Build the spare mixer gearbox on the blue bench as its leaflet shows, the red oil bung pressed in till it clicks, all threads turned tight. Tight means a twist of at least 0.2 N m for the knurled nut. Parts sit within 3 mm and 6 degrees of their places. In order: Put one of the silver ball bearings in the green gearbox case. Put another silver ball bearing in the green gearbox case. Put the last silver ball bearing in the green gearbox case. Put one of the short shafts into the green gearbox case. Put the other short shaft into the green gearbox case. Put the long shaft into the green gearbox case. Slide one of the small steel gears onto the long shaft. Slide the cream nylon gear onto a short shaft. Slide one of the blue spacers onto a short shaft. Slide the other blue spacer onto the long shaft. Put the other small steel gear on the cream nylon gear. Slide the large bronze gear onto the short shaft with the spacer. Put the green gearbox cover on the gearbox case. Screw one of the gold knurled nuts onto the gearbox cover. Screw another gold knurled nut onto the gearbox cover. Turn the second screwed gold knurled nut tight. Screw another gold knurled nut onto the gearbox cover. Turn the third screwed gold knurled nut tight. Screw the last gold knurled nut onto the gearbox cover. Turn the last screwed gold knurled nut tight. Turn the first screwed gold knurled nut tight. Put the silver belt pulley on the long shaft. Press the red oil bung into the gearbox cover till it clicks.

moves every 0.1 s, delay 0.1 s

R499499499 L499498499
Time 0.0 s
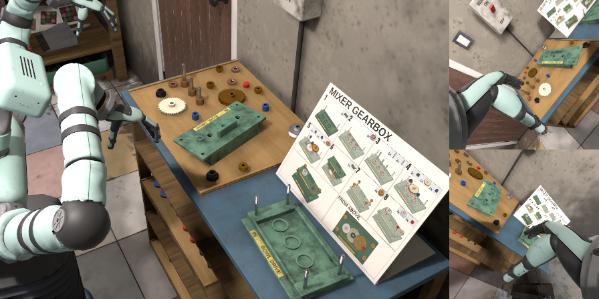C540 R449685471500600500595500532081t513490603i518589604m503590605e440666394 L411671574500600500405500468081t513510603i518411604m503410605e345676602

R499496499 L498496499
R498491499e496492499 L497491498e499493499
R496485498500500499500e493484497 L496485498500500499500e497486499
R495480498e492478496 L495479498e494479499
R496477498e491475497 L496476498e494474497
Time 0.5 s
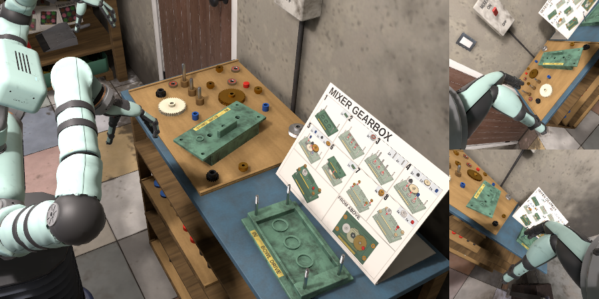C540 R449680471501600500595499532081t513490603i518589604m503590605e438662394 L411667574501600500405501468081t513510603i518411604m503410605e344673601

R498473499501500500500e490474498 L498473498e496473496
R500475499e492476498 L500475499501500500500e498475497
R501477499e493476498 L501477499e496475497
R501477499500500499500e492475499 L500477499e494474497
R499477499e493476499 L498476499e495475497
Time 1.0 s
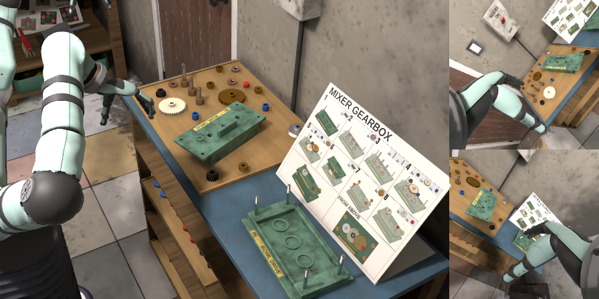C540 R448666471501600500595499532081t513490603i518589604m503590605e432648392 L410653574501600500405501468081t513510603i518411604m503410605e341658600

R498478499e493477499 L498477499e495476498
R499478499e493477499 L499478499e495477498
R500480499e494479499 L500480499e496478498
R501481500e495479500 L500480499e497479498
R500480500e495479500 L500479499e497478498
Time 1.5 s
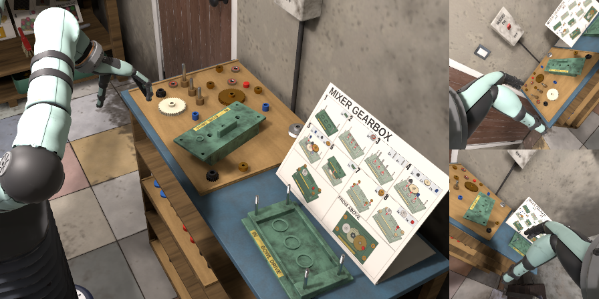C540 R448655471501600500595499532081t513490603i518589604m503590605e428634391 L410642574501600500405501468081t513510603i518411604m503410605e338644598

R499479499e494478500 L500479500e497478498
R499480499500500500500e495479500 L500480499e497478498
R500480499e495479500 L500479499e498478498
R501480499e495479500 L500479499e498479498
R500481499e496480500 L500481499e498480498
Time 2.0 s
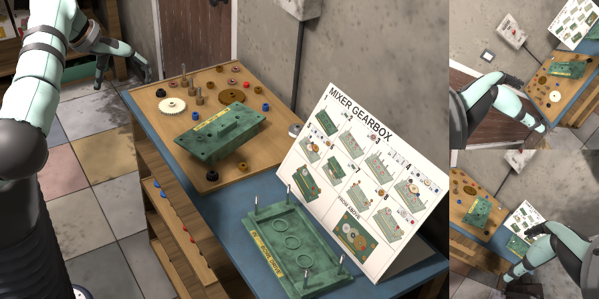C540 R448644471501600500595499532081t513490603i518589604m503590605e424622391 L410630574501600500405501468081t513510603i518411604m503410605e336632597

R500481499500500500500e496480500 L500481499500500500500e499480498
R501482499e496480500 L500482499e499480499
R500485499500500501500e497481500 L500485499e498481500
R500490500e499486500 L500489500500500500500e499486500
Re500494500 L500495500
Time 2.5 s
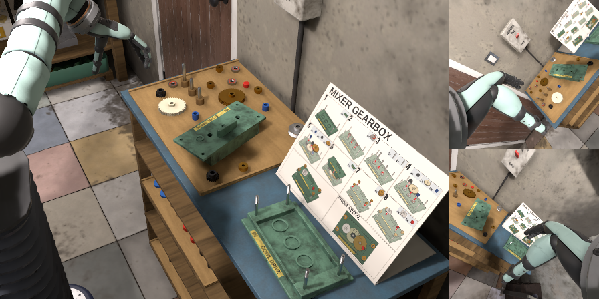C540 R449635471500600500595500532081t513490603i518589604m503590605e422610391 L411622574501600500405501468081t513510603i518411604m503410605e335621596

hold
hold
L500497498500500500500
L499497498
hold
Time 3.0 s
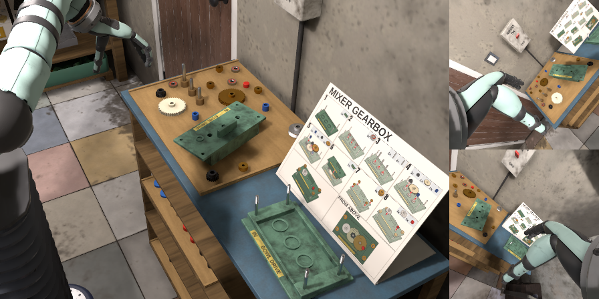C540 R450635472500600500595500532081t513490603i518589604m503590605e422609391 L412622574500600500405500468081t513510603i518411604m503410605e335619596

B503500495
B509500485
B517500473
B524501462
B530501452
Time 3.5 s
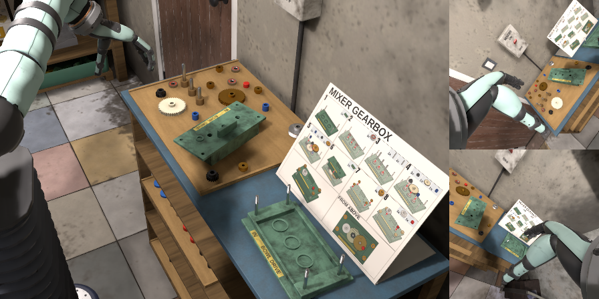C540 R453635466500600500597500526081t513490603i518589604m503590605e422609389 L421621571501600500403501474081t513510603i518411604m503410605e345619597

B536500442
B541499435
B544499430
B546499426
B547499425
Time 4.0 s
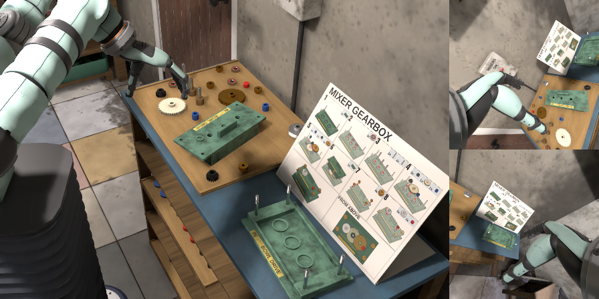C540 R471635444500600500600500502081t513490603i518589604m503590605e421609376 L466622554500600500400500498081t513510603i518411604m503410605e393619597

R498498498 B547499425
B545499428
B542499433
B537499441
B532500449
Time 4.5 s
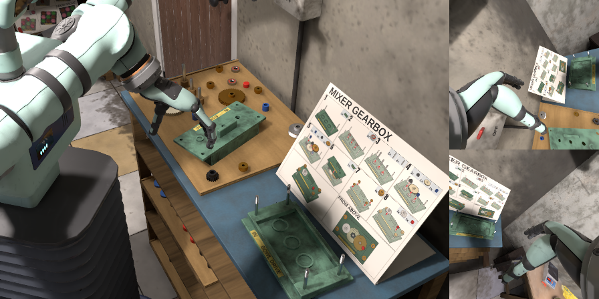C540 R484635413499600500597501475081t513490603i518589604m503590605e416609362 L508622520500600500403500525081t513510603i518411604m503410605e450619582

B526500458
B519500469
B512500481
hold
hold
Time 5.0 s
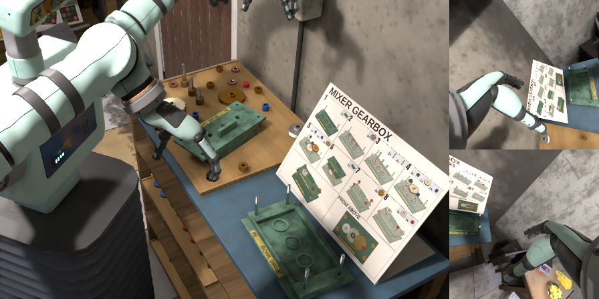C540 R486635398500600500593500463081t513490603i518589604m503590605e412609355 L523622502500600500407500537081t513510603i518411604m503410605e477619568

B500500500
hold
Li501500500
Lm501500500
Li502500500m502500500
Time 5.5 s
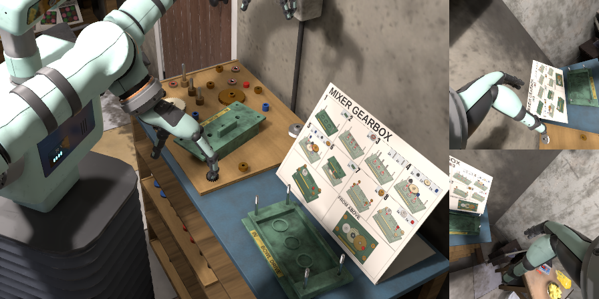C540 R485635399500600500593500463081t513490603i518589604m503590605e412609355 L523622502500600500407500537081t513510603i518411604m503410605e478619568

hold
hold
hold
hold
hold
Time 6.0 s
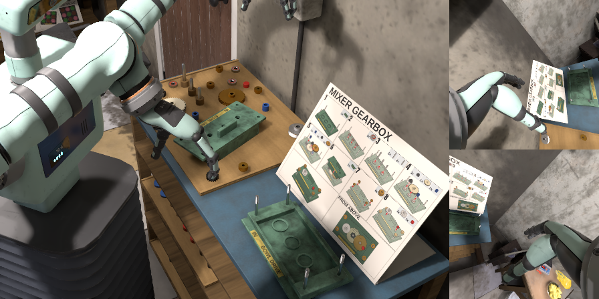C540 R485635399500600500593500463081t513490603i518589604m503590605e412609355 L523621502500600500407500537081t513510603i520411604m505410605e478619568

L500499499
L500501499
L501504500500499501500
L504507500500498501500e506506498
L507510499499497501500e508509498
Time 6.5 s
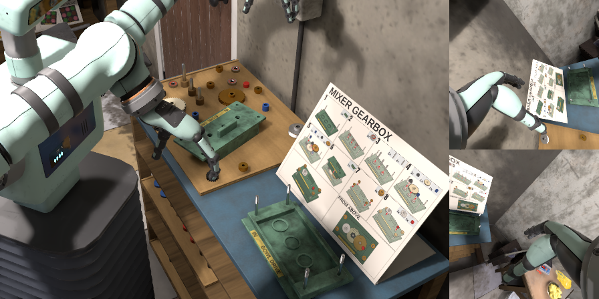C540 R485635399500600500593500463081t513490603i518589604m503590605e412609355 L524623502499600500407499536081t513510603i520411604m505410605e478620568

L509514499499496502500e508510498
L511518500499495503500e509512498
L512522501499494503500e510516499
L513525502498493504500e510519500
L514529503498492504500e510521500
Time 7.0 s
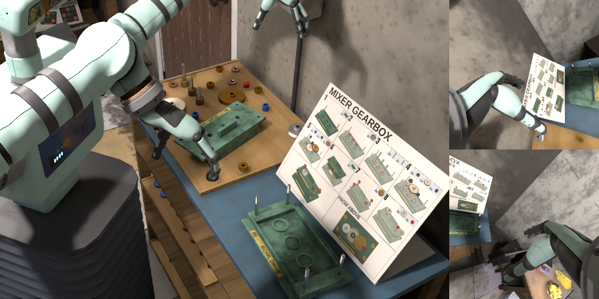C540 R486635399500600500593500463081t513490603i518589604m503590605e412609355 L531634502494600497404495527081t513510603i520411604m505410605e483626567

L514532505498491504500e509525502
L514535508497490505500e508528503
L514539512497489505500e505529505
L513542515497488505500e503533507
L512544519497486505500e501535509
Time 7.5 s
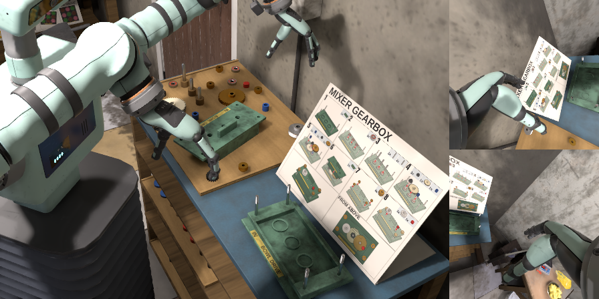C540 R486635399500600500593500463081t513490603i518589604m503590605e412609355 L539655506486598490401487509081t513510603i520411604m505410605e487640569

Re502501500 L510545524497484505500e495535511
L507547529497483505500e491537513
L504547534498481505500e487535514
L500548539498480505500e482533516
L496546544499479504500e477532517
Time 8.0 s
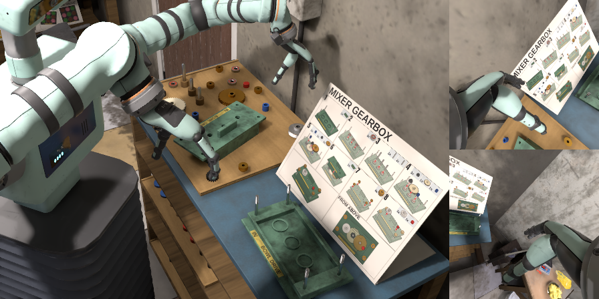C540 R486635399500600500593500463081t513490603i518589604m503590605e413609355 L544681522482596478405477478081t513510603i520411604m505410605e483659576

L492544549501478504500e474528517
L488540553502478504500e470523518
L484537556503478503500e467519518
L480532558505477502500e466513517
L477526558506478502500e465508516
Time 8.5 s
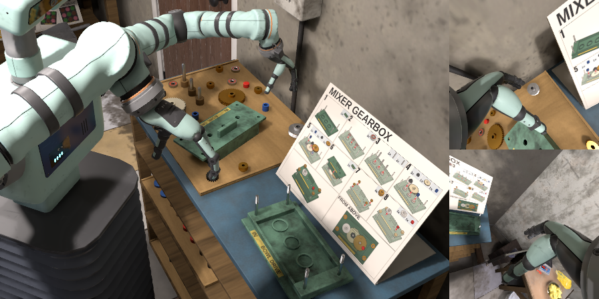C540 R486635399500600500593500463081t513490603i518589604m503590605e413609355 L538704551487595471424472441081t513510603i520411604m505410605e466674587

L474521558507479501500
L471515558509480501500
L470510555509481501500e467495512
L471505551509482500500e468491511
L472501547510484500500e472489509
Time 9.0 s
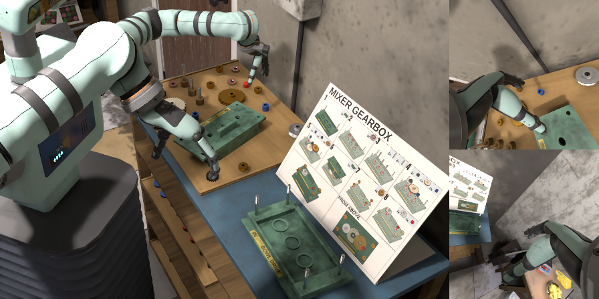C540 R485635399500600500593500463081t513490603i518589604m503590605e413609355 L523714583496598480454480414081t513510603i520411604m505410605e445676595

L473497542510487500500e475488507
L475495536509489500500e479489505
L478494530508490500500e482489504
L482493524507492500500e486490503
L486493518505494500500e490492502
